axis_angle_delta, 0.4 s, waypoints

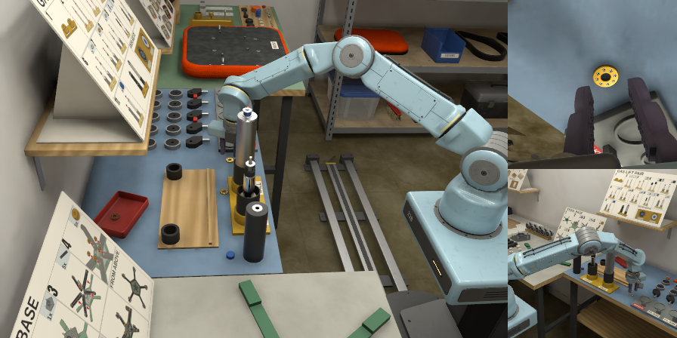R 637 -314 35, 0 0 -100, 93 -37 0, 28. Camera 740 858 848, -11 -80 -59, -99 10 6

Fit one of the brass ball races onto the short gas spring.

position: 0.0 -0.2 -2.0; rotation: -0.07 -0.10 0.99 0.5
